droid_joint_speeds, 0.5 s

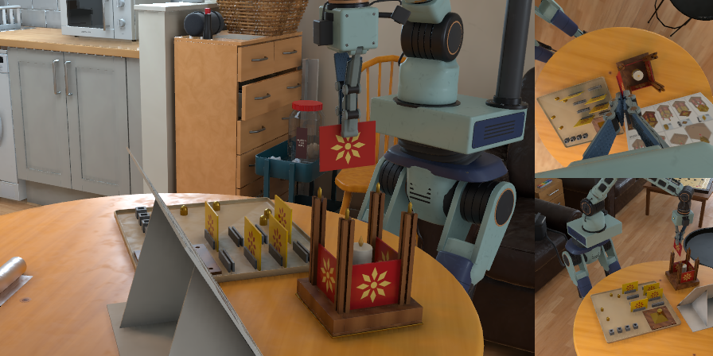R joints -10 32 17 83 -7 69 -127, 520 213 299, -6 2 -100, 42 91 -1, 2. Torso joints 382. Base. Camera 1332 952 535, -63 -72 -29, -76 65 2

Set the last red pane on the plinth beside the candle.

[0.00, 0.04, 0.01, 0.01, -0.02, -0.04, -0.04, 1.00, 0.000, 0.000, 0.000, 0.000]
